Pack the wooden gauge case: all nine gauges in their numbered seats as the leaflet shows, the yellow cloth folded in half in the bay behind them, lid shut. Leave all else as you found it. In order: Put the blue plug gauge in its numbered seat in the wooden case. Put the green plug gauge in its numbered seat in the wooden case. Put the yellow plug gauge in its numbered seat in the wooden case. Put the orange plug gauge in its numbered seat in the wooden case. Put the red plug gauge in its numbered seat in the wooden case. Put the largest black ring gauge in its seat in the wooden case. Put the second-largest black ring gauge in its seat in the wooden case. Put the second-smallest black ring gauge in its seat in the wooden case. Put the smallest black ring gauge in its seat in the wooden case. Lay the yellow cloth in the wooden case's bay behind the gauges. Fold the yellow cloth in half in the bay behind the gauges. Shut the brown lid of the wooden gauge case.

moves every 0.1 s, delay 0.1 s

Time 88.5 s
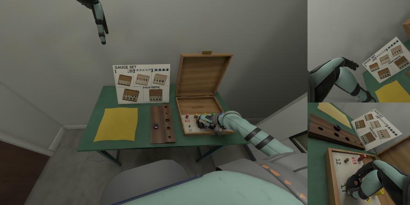C550 R577654330500600500440500580035t513513604i518560606m503560605e621593247 L459531345500600500524500403081t513510603i518411604m503410605e409501274 E486549

R499500498
hold
hold
R499499499t501512498i499493498m500495498
R499500499t500504500i500498500m500498500
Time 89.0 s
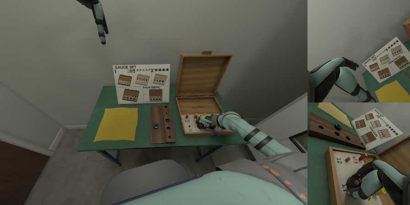C550 R577655330500600500440500580035t513513604i518560606m503560605e620594247 L459531345500600500524500403081t513510603i518411604m503410605e409501274 E486549

Rt500499500i500501500m500501500
R499498498t500499500i500502500m500502500
R499492498t500499500i500502500m500502500
R500484499t500498500i500502500m500502500
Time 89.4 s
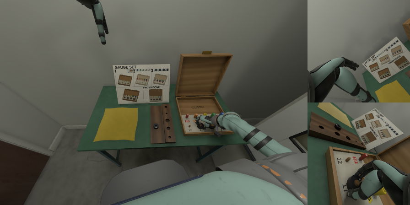C550 R577655330500600500440500580039t512511605i518562606m503562605e620594247 L459531345500600500524500403081t513510603i518411604m503410605e409501274 E486549

R500473499t500495500i500507500m500507500e507488501
R497464499t500490500i500512500m500512500
R486463499t500490500i500514500m500513500
R474469500t500494500
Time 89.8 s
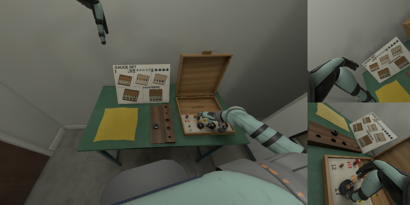C550 R576642330500600500440500580054t512504605i518571606m503571606e623589248 L459530345500600500524500403081t513510603i518411604m503410605e409501274 E486549

R463483500
R454496500m501502500e486522521
R451501500e480529522
R450502500e476529523
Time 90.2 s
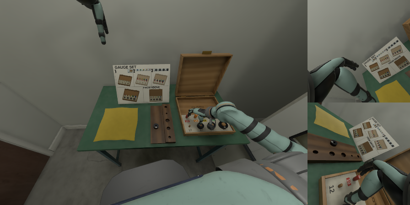C550 R559637331500600500441500580065t512500605i518578606m503577606e622591256 L459531345500600500524500403081t513510603i518411604m503410605e409501274 E486549

R451502500e473529524
R451503499e470528523
R452506499e466528520
R452509500
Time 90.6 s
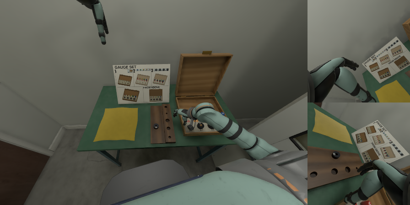C550 R537639331500600500441500580065t512500605i518578606m504578606e610604266 L459530345500600500524500403081t513510603i518411604m503410605e409501274 E486549

R453513500
R455516499
R457518499
R460519499
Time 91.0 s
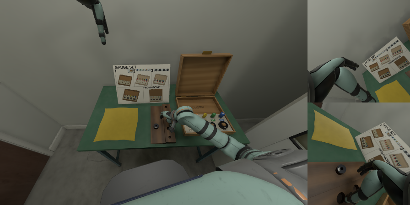C550 R517646331500600500441500580065t512500605i518578606m504578606e593615272 L460531345500600500524500403081t513510603i518411604m503410605e409501274 E486549

R469515499
R479510499
R490504499
hold
